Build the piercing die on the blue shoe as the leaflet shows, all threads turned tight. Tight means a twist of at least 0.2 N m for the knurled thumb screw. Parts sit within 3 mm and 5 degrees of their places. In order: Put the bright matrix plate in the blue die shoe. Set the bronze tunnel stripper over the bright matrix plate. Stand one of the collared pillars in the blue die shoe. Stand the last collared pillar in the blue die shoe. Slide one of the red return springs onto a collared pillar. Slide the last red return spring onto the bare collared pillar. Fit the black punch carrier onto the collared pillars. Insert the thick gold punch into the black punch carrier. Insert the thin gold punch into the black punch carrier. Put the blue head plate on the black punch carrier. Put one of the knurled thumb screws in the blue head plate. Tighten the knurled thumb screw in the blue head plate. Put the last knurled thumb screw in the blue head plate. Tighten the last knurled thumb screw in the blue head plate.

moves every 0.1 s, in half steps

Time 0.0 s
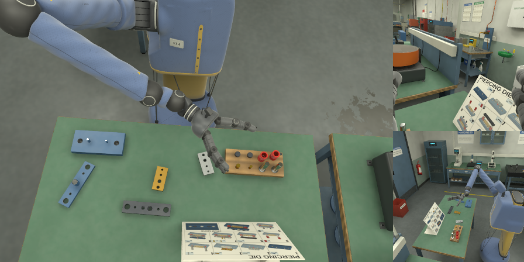C566 R552724335580506440440495420152t500408677i515590678m485590678e390659406

R504498503
R504496503
R502490502e494498499
R502482502e494490497
R504476503e496482497
R504470503e496476497
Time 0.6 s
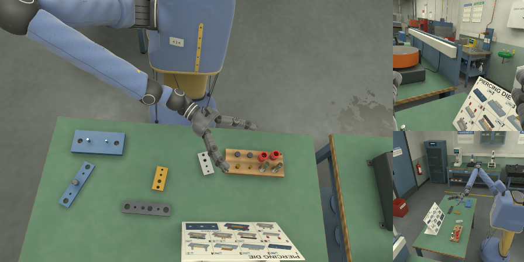C566 R552721335580506440440495420152t500408677i515590678m485590678e390655406

R504462503e494470497
R504456503e494464499
R502452502e493462503
R502448502e493460505
R504454503e494464501
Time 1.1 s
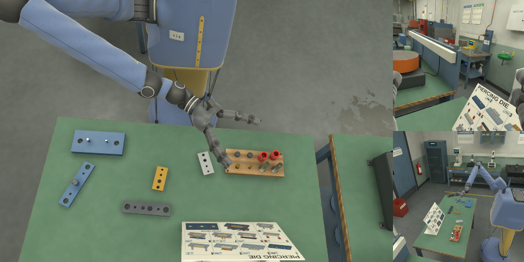C566 R552709335580506440440495420152t500408677i515590678m485590678e390644407

R504458503e494466497
R504458503e494464497
R504456503e494464499
R503460505e494466499
R502458502e494466499
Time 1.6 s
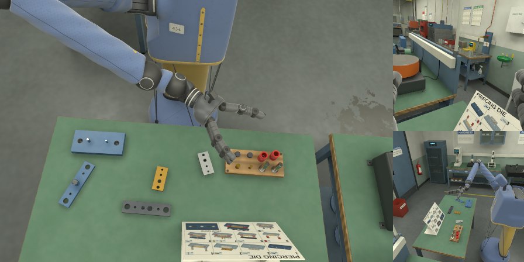C566 R552697335580506440440495420152t500408677i515590678m485590678e390633407

R502458502e494466497
R504456503e494464497
R504458503e494466497
R504456503e494464499
R504458503e494466499
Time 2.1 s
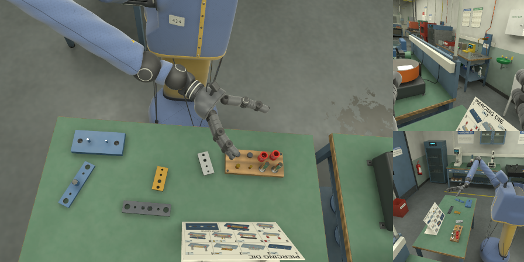C566 R552686335580506440440495420152t500408677i515590678m485590678e390622407

R504458503e494466499
R502460502e494468497
R501460504e494466497
R503460505e495468495
R504456503e494466497
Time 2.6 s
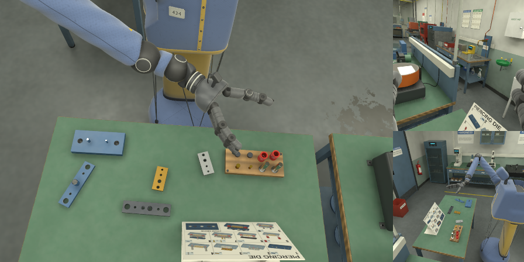C566 R552675335580506440440495420152t500408677i515590678m485590678e390611407

R504454503e494462499
R504458503e496464497
R504458503e494466497
R504456503e494464499
R504456503e494466499
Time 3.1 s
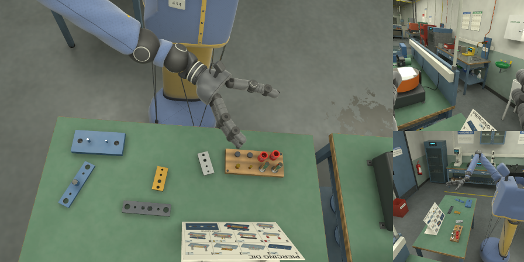C566 R552664335580506440440495420152t500408677i515590678m485590678e390599407

R504460503e494468497
R501460504e494468497
R503458505e494466499
R504458503e494468497
R504458503e494466497
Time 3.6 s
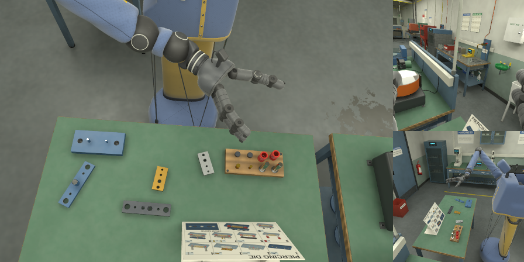C566 R552653335580506440440495420152t500408677i515590678m485590678e390588407

R504456503e494464499
R504458503e494466499
R504460503e494468497
R503462505e495468495
R503466505e495470493
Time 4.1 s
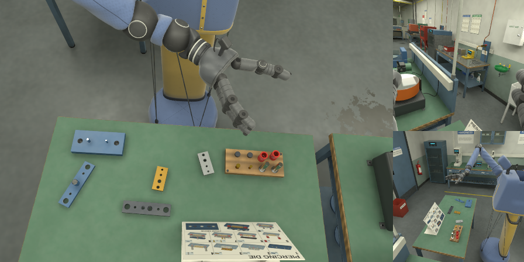C566 R552642335580506440440495420152t500408677i515590678m485590678e390577407

R504472503e495476491
R504480503e495488495
R504486503e492496497
hold
hold
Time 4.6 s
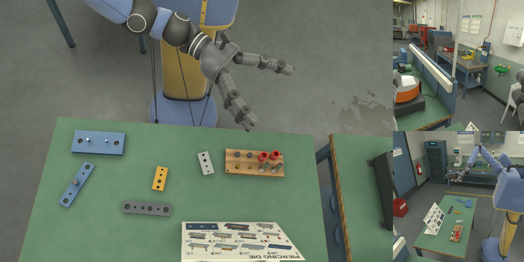C566 R552638335580506440440495420152t500408677i515590678m485590678e390572406

hold
hold
B500502502
B501512510
B503527522
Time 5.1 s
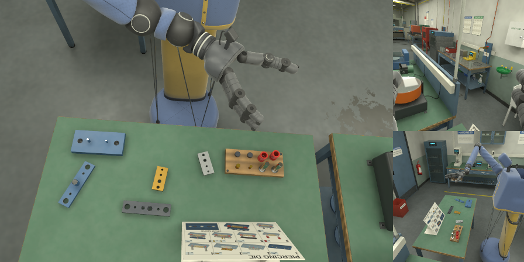C566 R557637336581506442442496419152t500408677i515590678m485590678e394572404

B504540533
B504548541
B504549542
B504544536
B503532527
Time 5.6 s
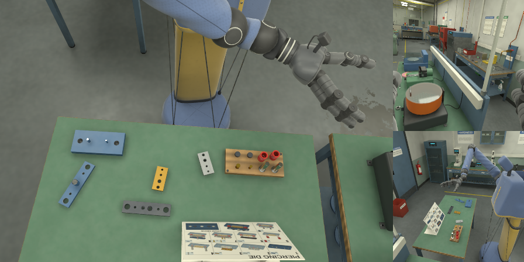C566 R612638341588507454454495411152t500408677i515590678m485590678e435572387

B501515513
hold
hold
hold
hold
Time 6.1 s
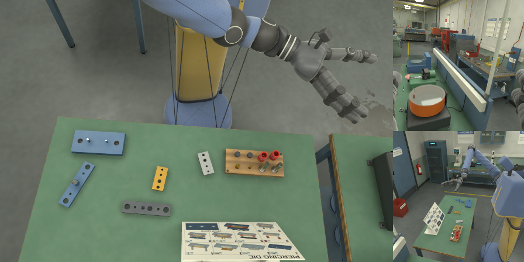C566 R610637343589506455455496411152t500408677i515590678m485590678e440573385

hold
hold
hold
hold
hold
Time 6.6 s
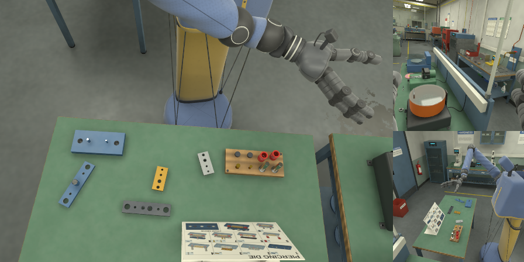C566 R613637343589506455455495411152t500408677i515590678m485590678e441572385

R496516501512502498500t500502500i500498500m500498500e484530483
R496538501529504496500t500511500i500489500m500489500e474550474
R490558498543506497500t500512500i500488500m500488500
R482572501552508494500t500511499i500489499m500489499e469548479
R475580506558512493500t500508499i500490499m500490499e464562474
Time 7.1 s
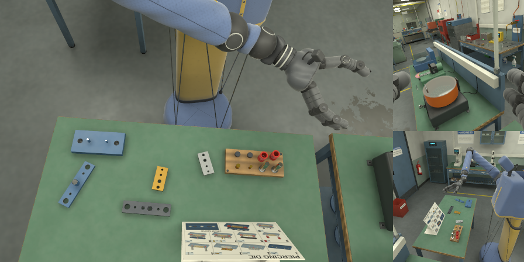C566 R609653342587518455451529418132t500422677i515576678m485576678e436581380

R469582505562516494500t500506500i500489500m500489500
R469580505560518493500t500506500i500488500m500488500
R468582507560520493500t500506500i500488500m500488500e491518494
R468580507559522495500t500507500i500488500m500488500e492508499
R468580507559524495500t500508500i500488500m500488500e492512497
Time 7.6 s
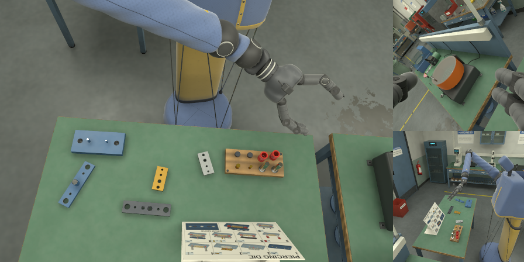C566 R599676343581538455444571458104t500432677i515559678m485559678e432589376

R466580509558526495500t500508500i500488500m500488500e495514495
R464580510555528497500t500509500i500488500m500488500e491520493
R462580512555532497500t500509500i500495500m500495500e480548483
R460578512555534497500t500510500i500495500m500495500e480550483
R460578512553536496500t500510500i500496500m500496500e492530487
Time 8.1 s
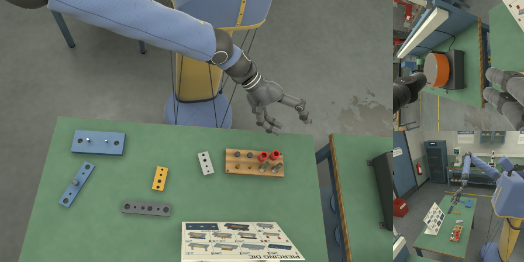C566 R587699345571557459445582517079t500445677i515547678m485547678e429598373

R461578514551538498500t500510500e502520488
R461578516551540498500t500502500i500497500m500497500e504516490
R459576516551540498500t500510499i500490499m500490499e505516493
R459576516549542500500t500502500i500499500m500499500e502524488
R457576515544544501500t500510499i500494499m500494499e489554480
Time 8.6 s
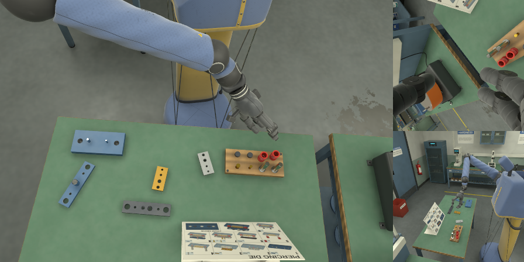C566 R575722349559573465465562570062t500455676i515540678m485540678e430603370

R457576513542546501500t500499500i500504500m500504500e491558480
R455578515544548503500t500499500
R457576517542550503500
R459574516538550504500
R459576516536552506500e517526482
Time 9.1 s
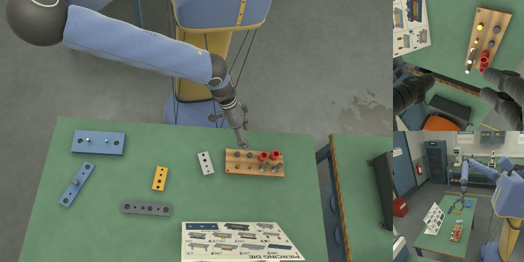C566 R562745352543586473505528596065t500455676i515543678m485543678e431615365

R457578515535554508500e517532480
R457578513533554507500e501566480
R455580513533554509500e499574480
R456582511529556509500e511558482
R460582510527556510500e521546481
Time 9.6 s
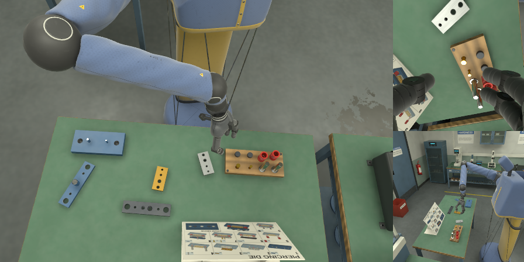C566 R549768355526595483553500585065t500455676i515543678m485543678e434629359

R462586512526556512500e527550480
R463588506522558514500e525554480
R461596502522560516500e534564479
R464600496520558517500e536570479
R470606487516552517500e535576481
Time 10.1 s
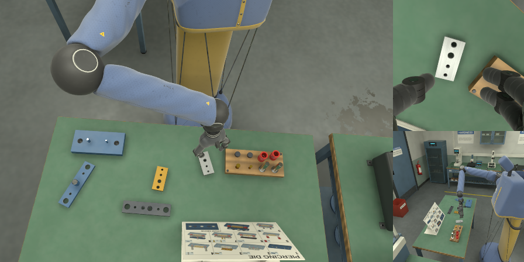C566 R538796355507600496590496543065t500455676i515543678m485543678e443645353

R481604479512542514500
R492582476507526509500
R501554480501512506500e500574500
R504524490
hold
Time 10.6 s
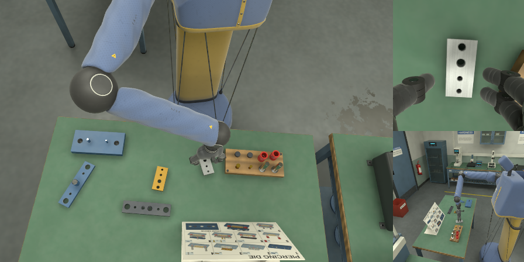C566 R536813350500600500596500527065t500455676i515543678m485543678e448664351

R502496500498500500500
hold
hold
hold
R504496503
R505494505
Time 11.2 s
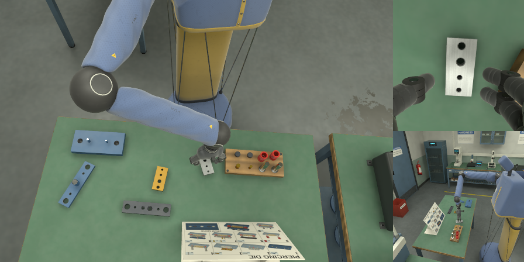C566 R536812350500600500596500526065t500455676i515543678m485543678e448664351

hold
R502496502
hold
hold
R501514504
R503532507
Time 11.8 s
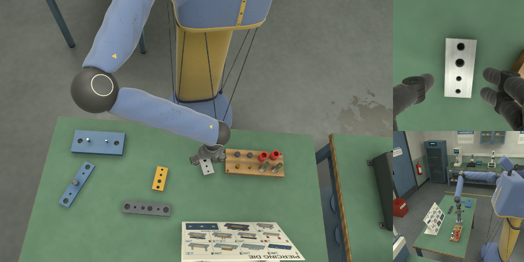C566 R536815351500600500596500526065t500455676i515543678m485543678e448664351

R503540507
R501538506
R501534504500500500500
R503528505
R501520504e506512499
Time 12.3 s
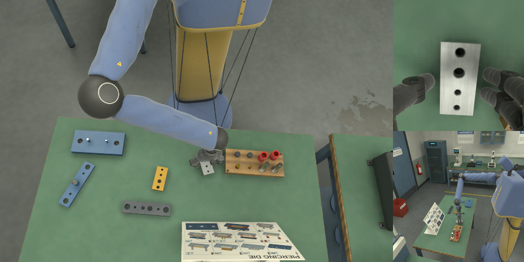C566 R537825351500600500596500526065t500455676i515543678m485543678e450673352

R502512502e506508499
R502504502m500501501
Ri500502501
hold
Rm500502501
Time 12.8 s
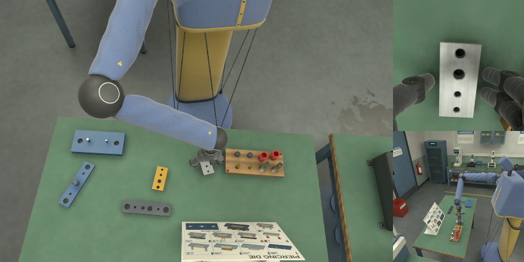C566 R537825351501600500596499527064t500455676i515542678m485542677e450673351

Rt500504500i500497501m500497501
Ri500496501m500496501
Rt500505500i500495500
R500506502t500505500i500495500m500495500
Rt500505500i500495500m500495500
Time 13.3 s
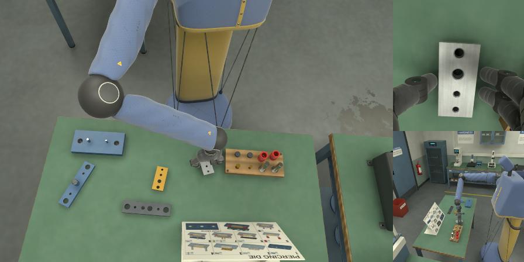C566 R537825351501600500596499527057t500459676i515538678m485540678e450673351

Ri500495500
Rt500505500i500495500m500495500
R500506502t500505500i500495500m500495500
Ri500495500
Rt500499500i500499500m500495500
Rt500499500m500495500
Rm500495500
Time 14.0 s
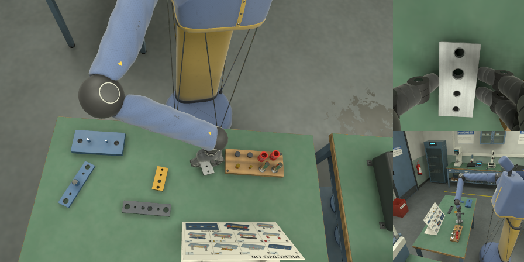C566 R537825351501600500596499527050t500462676i515534678m485535678e450673351

hold
Ri500501500
Rm500495500
hold
Rt500505499i500496499m500496499
Rt500516496i500488497m500489497
Rt500526492i500480495m500481495
Rt500528491i500478494m500479494
hold
R500498502
R500492502i500478494
R502486502m500479494
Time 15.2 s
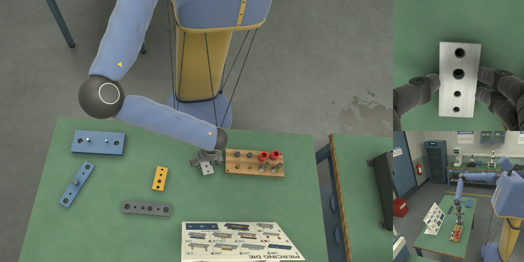C566 R536825351500600500596500526046t500465676i515533677m485533677e450673351

R502480502
R495472503500498500500
R487466506498496500500
R464460512492488499500
R439462517484482497500e406496532
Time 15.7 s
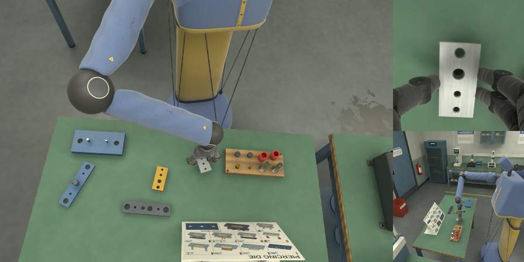C566 R530818352501600496594500533046t500465676i515533677m485533677e444668353

R414464521474476496500e375500549
R395468526466472499500
R388468529461468504500
R390472531462468508500e377494574
R386474530467468515500e383488577
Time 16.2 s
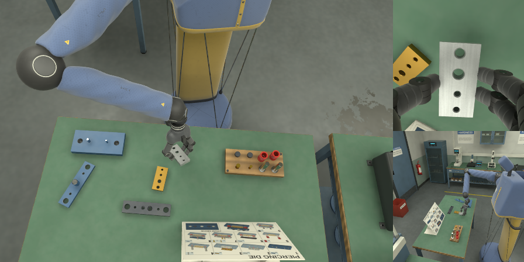C566 R501811358504594465581517555046t500465676i515533677m485533677e410667369

R382476528476470521500e390484582
R381478526488470524500e393480586
R381480526496470528500e403476586
R382480526500472526500e409470589
R383478524504472527500
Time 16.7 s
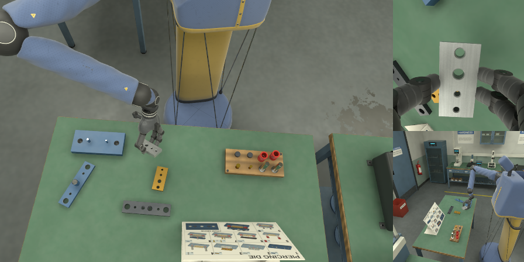C566 R467806365494590458556538574046t500465676i515533677m485533677e383660392

R381482524512472526500
R381482524519470523500e420472611
R383484522528470515500e422474619
R383486520537470508500e430486621
R388490519538470500500
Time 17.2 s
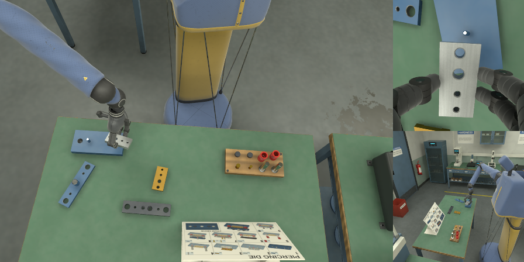C566 R433803371491597479526523594046t500465676i515533677m485533677e362654423

R394492516537470494500e450522612
R404496515532474493500e465532592
R419500513521478493500e477528567
R440506509513484496500
R467512505506490499500
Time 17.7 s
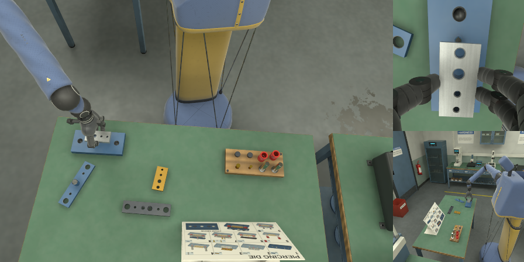C566 R411806374500600499505501600046t500465676i515533677m485533677e353660445

R488510502
hold
R501494504
hold
hold
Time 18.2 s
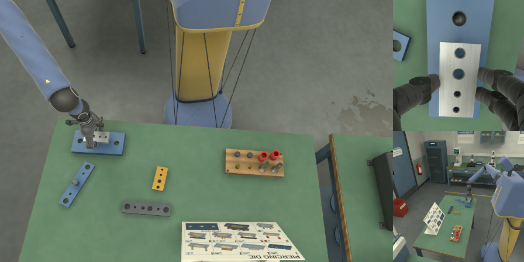C566 R410807375500600500505500600046t500465676i515533677m485533677e353661445

hold
R498498500502500502500
R496504497
R496508497502500502500
R498508500e503508496
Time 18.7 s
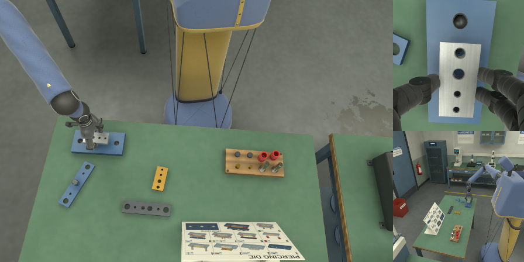C566 R409810374498600501504499600046t500465676i515533677m485533677e354660442

R500504500e502512498
R501502504e502510500
R502502502e502508498
R502508502e503508496
R502518500e503510492
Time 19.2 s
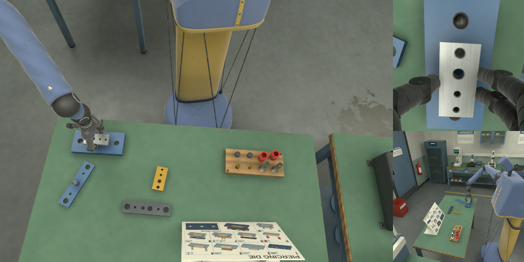C566 R409814374498600501505499600046t500465676i515533677m485533677e354663441

R502526502e506516489
R502520502e503514494
R502508502e502514500
R502498502e502506498
hold
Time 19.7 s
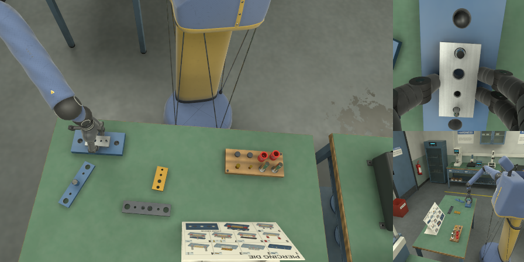C566 R409819374498600501505499600046t500465676i515533678m485533677e355666439

hold
R502498502t500520494i500483495m500484496
Rt500507499i500494499m500494499
R502496502t500499500i500501500m500501500e499508504
R502490502t500498500i500502500m500502500
